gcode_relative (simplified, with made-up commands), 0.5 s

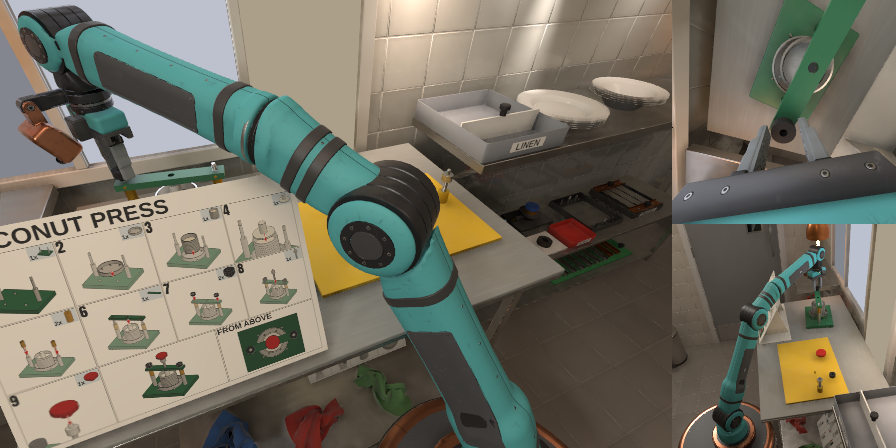R 696 551 183, 0 0 -100, -86 -51 0, 40. Base. Camera 4 398 533, 70 -30 -64, -39 -92 1

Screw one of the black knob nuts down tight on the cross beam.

G91 G1 X-0.2 Y0.0 Z0.4 A0.1 B-0.1 C58.9 S39.9
